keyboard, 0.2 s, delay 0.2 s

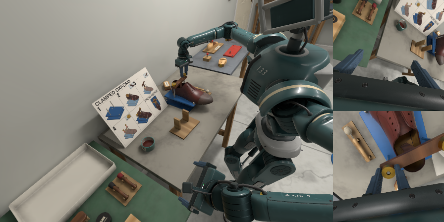R 62 618 1051, 0 100 0, -77 0 -64, 28. L 27 557 273, -43 68 59, 48 -38 79, 110. Base. Camera 1634, -6 66 74, 100 9 0

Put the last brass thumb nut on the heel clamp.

R> a1 e26 x28
